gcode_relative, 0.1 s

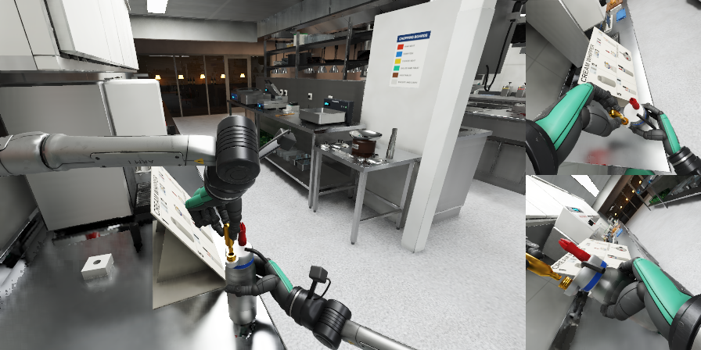R 493 219 115, -27 96 -3, 96 27 0, 51, tips 15 10 124, 21 76 125, 4 75 125, -12 78 121, -27 89 109. L 460 207 258, 13 -8 -99, -50 -86 1, 10, tips 15 -35 124, 24 -59 125, 6 -60 125, -10 -43 56, -22 -42 51. Base. Camera 107 28 534, 88 28 -39, 29 -96 -1

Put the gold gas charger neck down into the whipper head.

T1 G91 G1 X0.0 Y0.0 Z0.0 A0.0 B0.0 C0.0 S35.8
T2 G91 G1 X0.3 Y0.0 Z-1.3 A0.0 B0.0 C0.0 S0.0
